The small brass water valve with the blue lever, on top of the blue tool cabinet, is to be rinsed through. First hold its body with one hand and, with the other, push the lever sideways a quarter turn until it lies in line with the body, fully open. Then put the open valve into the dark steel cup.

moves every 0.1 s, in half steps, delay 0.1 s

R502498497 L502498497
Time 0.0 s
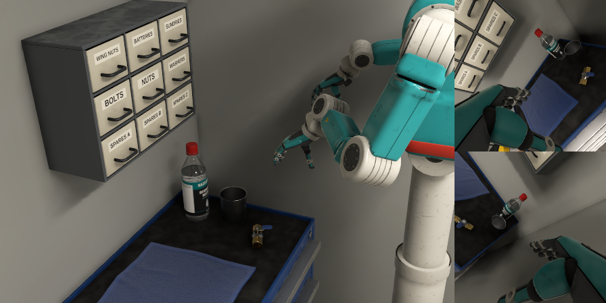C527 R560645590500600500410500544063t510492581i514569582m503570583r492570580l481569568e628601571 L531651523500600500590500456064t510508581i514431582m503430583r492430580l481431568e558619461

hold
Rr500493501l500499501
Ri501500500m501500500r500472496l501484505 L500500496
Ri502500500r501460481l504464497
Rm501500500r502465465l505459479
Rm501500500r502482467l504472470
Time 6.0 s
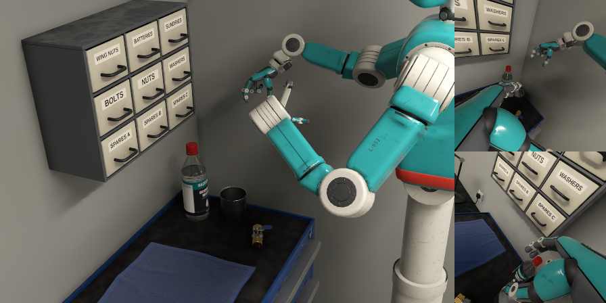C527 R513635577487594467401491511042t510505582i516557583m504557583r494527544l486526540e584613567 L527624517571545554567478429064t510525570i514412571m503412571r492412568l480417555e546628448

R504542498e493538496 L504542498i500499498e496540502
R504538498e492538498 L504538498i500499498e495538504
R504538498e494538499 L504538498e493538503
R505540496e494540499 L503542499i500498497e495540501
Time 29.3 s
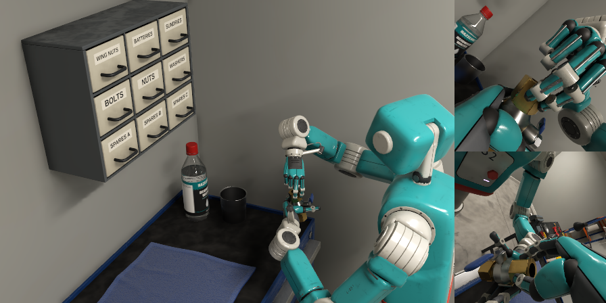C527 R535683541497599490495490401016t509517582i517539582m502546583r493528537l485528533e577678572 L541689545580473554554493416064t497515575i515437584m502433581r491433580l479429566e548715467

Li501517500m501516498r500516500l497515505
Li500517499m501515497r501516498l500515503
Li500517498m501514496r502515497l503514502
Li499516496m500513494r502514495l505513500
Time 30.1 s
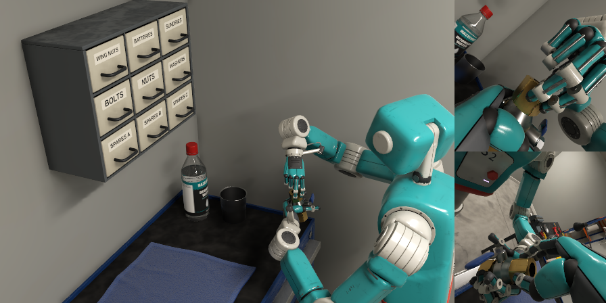C527 R535683540497599490495490401016t509517581i517540582m502546583r493528537l485528533e576678572 L541689546580473553554492416038t497513577i516463583m504467571r493470573l483464572e548715467

hold
hold
Lm500506489r502507489l504509492
Lt499500500r503507489
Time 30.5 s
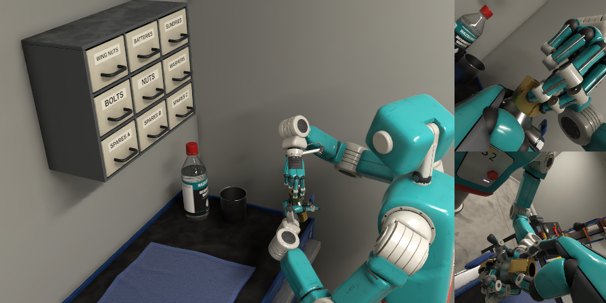C527 R535683540497599490495490401016t510517582i517540582m502546583r493528537l485528533e576678572 L541689546580473553554492416036t495513576i516460584m503473566r494479565l486473567e548715467

Rm501478487 Li498510497m500505490r503506488l503507493
R501500498t504522491i497491497m501482490 Lt498499500m500504492r502505488l503505493
Rt501509498i499497499m501492497 Lt496499499l503506491
Rt500499500i500501500m499501500 Li499508498l503506490
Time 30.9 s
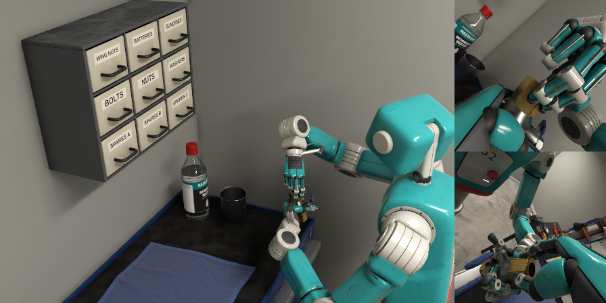C527 R535683540496599490495489401017t510517582i517540582m505546583r493528537l485528533e576678572 L541689546580473553554492416036t497513577i515461584m503474564r495483559l488480560e548715467

Rt499498500i500503500m497503500
Rt499496500i500504500m498505500 Ll502501496
Rt499486499i500517500m499515499r500500501l500500501 Ll502501495
Rt500487500i500519500m500511500r500499504l500499504 Li499510497l503501495
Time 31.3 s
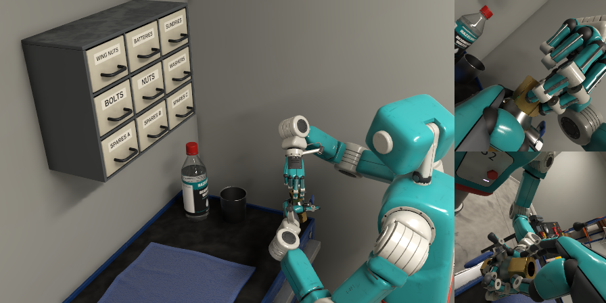C527 R535683541496599490495489401024t510513582i518544582m502550583r493528537l485528533e576678572 L541689545580473554554493416037t497513577i515460584m503474564r495483559l488481558e548715467

Rt500491500i498515499m501507499r500499503l500499503
Ri498505500r500499505l501499504
Rt500501500i498499500 Li498508498
Rt500501500m501499500l501499502 Lt495498499
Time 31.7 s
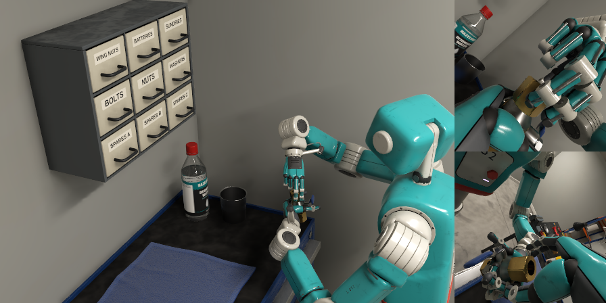C527 R535683541496599490495490401048t510502582i516561582m503559583r493527541l486526537e576678572 L541689546580473554554493416036t497513577i516461584m503474564r495483558l488480557e548715467

Rl500500501
R504498498r500500501l500500501
R504492498
R504482498e497484501
R503470499e496470502
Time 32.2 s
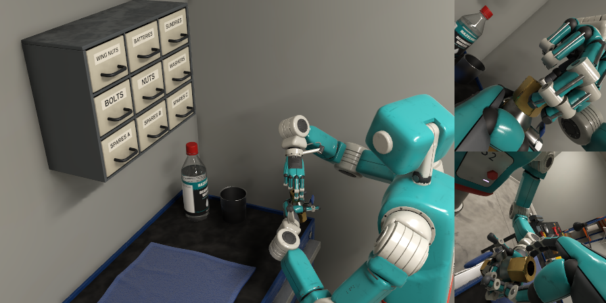C527 R535682541496599490495490401046t510503582i516559583m504559583r493527543l486526539e576678572 L541689546580473554554493416037t496513576i515459584m503474564r495483558l488480557e548715467

R503462502e496470500
R505458503e490468497
R504458500e491470495
R503472499e495476497
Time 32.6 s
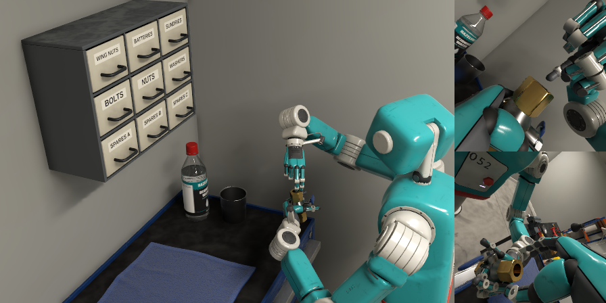C527 R535675541496599490495489401046t510503582i516559583m504559583r493527543l486526539e576672573 L541689546580473554554493416037t496513576i515459584m503474564r495483558l488480557e548715467

hold
hold
R504500498
Rt500497500i498496500m499496500r500497496l501499496
Rt498489499i498490500m498491500r500498495
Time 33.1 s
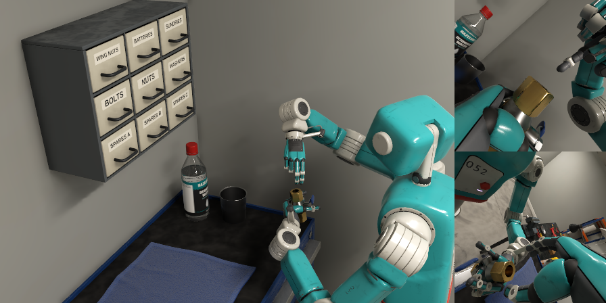C527 R535671542496599490495489401046t510503582i516559583m504559583r493527543l486526539e576669572 L541689546580473554554493416037t496513576i515459584m503474564r495483558l488480557e547715467

Rt498487498i500494501m498492501
Rt498487497i501487498m500487497l500500499
Ri501487498m501488496
Ri500487497m501488495
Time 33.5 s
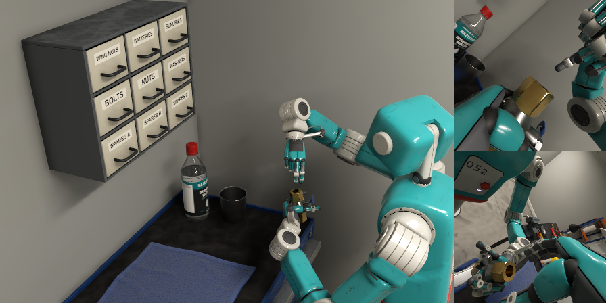C527 R536672542496599490495489401049t508491580i515551583m502549583r493525539l486525535e576669573 L541689546580473554554493416037t496513576i515459584m503474564r495483558l488480557e547715467

Ri499488495m500489494
Ri499488495m500490494
Ri498489494m500490493
Ri498490493m500491492
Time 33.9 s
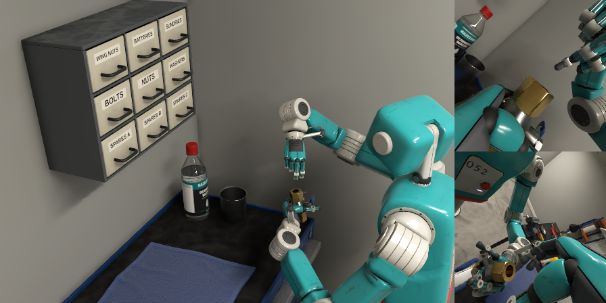C527 R536672542496599490495489401037t507487579i514534578m503534576r493525539l486525536e576669573 L541689546580473554554493416037t496513576i515459584m503474564r495483558l488480557e547715467

Ri499491493m500492492
Ri500493493m500493491
Ri499496494m500494490
Rm500494490
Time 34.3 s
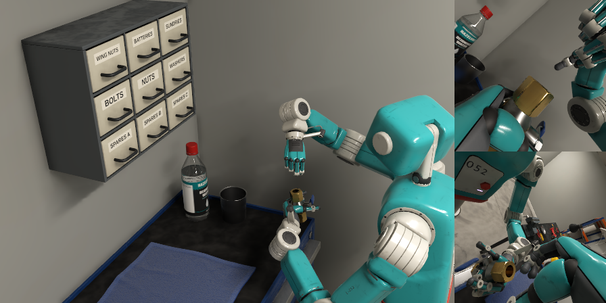C527 R536672542496599490495489401026t507487579i513522570m503524566r493525539l486525536e576669573 L541689546580473554554493416037t496513576i515459584m503474564r495483558l488480557e547715467

Ri500499496m500496491
Ri500499496m500498493
R502500497i500499496m500500495
Ri500500496m500501496
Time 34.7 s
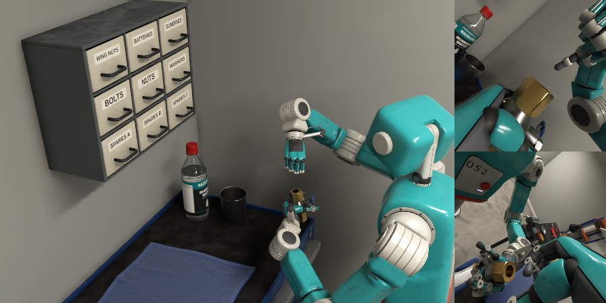C527 R536672542496599490495489401022t507487579i513520564m503518555r493525539l486525536e576669573 L541689546580473554554493416037t496513576i515459584m503474564r495483558l488480557e547715467

Ri500500496m500502497
Ri500500496m500502497
Ri500500496m500502497
Ri500500496m500502497 Li499505498
Ri500501496m500502497
Ri500501497m500502497
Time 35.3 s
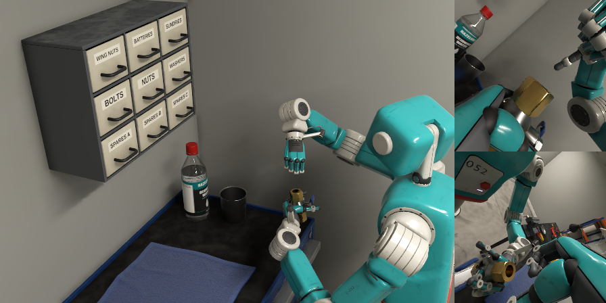C527 R535672542496599490495489401024t507487579i512519556m503521548r493525539l486525536e576669572 L541689546580473554554493416036t496513576i515460584m503474564r495483558l488480557e547715467

Ri500501497m500502497
Ri500501496m500503497
Ll503501495
Ri500501497m500503498
Ri500502497
hold
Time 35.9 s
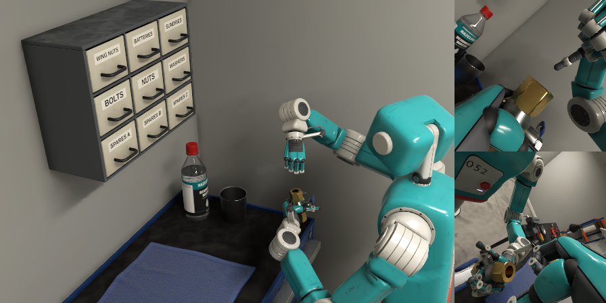C527 R535672542496599490495489401027t507487579i513521550m503526543r493525539l486525536e576669572 L541689546580473554554493416036t496513576i514461583m503474563r495483558l488480557e547715467

Ri500502497
Ri501502497
hold
Ri501502497
R503498499495504504500i500502498 L500498496503496495500
R505496503485514510500i500502498 L495498492507486488500
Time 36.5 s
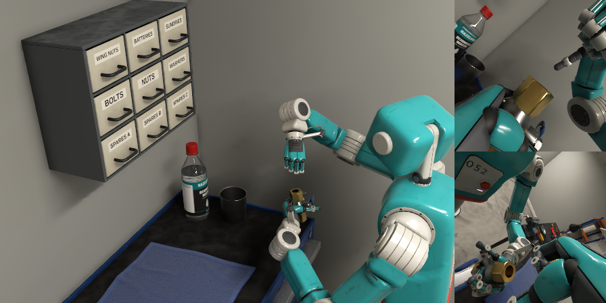C527 R535672542496599489495489401029t507487579i514525544m503527542r493525539l486525536e576669572 L541689545580472554554493416036t496513576i514461583m503474563r495483558l488480556e547715467

R508496507478524513500i500502498 L493498491510480483500
R509496508477526514500 L494498490512478479500e522508487
R508496510476526516500 L493498489511478478500e518506485
R508502507475526515500 L491498488511476478500e523510493
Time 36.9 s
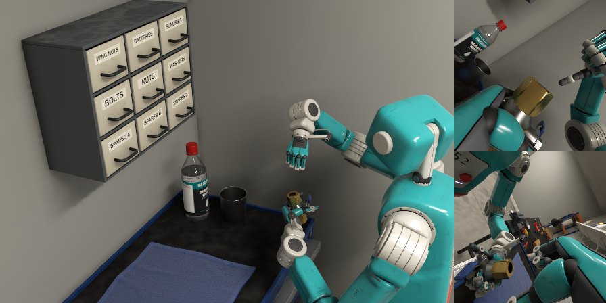C527 R536671543484596476481473406030t507487579i514527542m503527542r493525539l486525536e582673577 L539688544566458562565491424036t496513576i514461583m503474563r495483558l488480556e552718465

R506510506475526515500 L490496489512476479500
R506518506475524515500 L492496490512478479500
R508526507476524516500 L494496490511478478500
R508536507476526516500 L494496490511478478500
